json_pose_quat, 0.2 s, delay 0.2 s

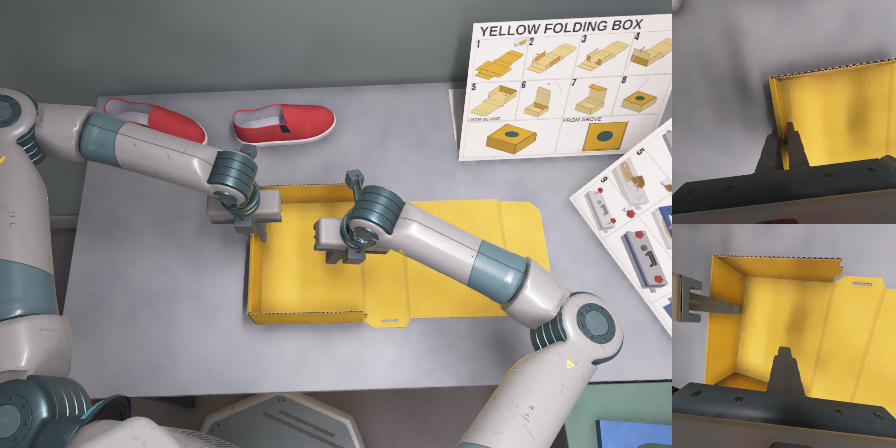R 500 24 78, -5 29 -95, 40 -87 -29, 0. L 497 190 40, 0 0 -100, 41 -91 0, 11. Base. Camera 200 -139 1080, 34 17 -93, 39 -92 -3
{"right": {"position": [0.500, 0.024, 0.078], "rotation": [0.150, -0.967, -0.207, -0.006], "gripper": 0.000}, "left": {"position": [0.497, 0.190, 0.040], "rotation": [0.001, 0.978, 0.207, 0.000], "gripper": 0.011}, "base": [0.000, 0.000, 0.000]}

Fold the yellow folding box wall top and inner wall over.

{"right": {"position": [0.432, 0.055, 0.115], "rotation": [0.076, -0.963, -0.206, -0.154]}, "left": {"rotation": [0.001, 0.978, 0.207, -0.001], "gripper": 0.008}}
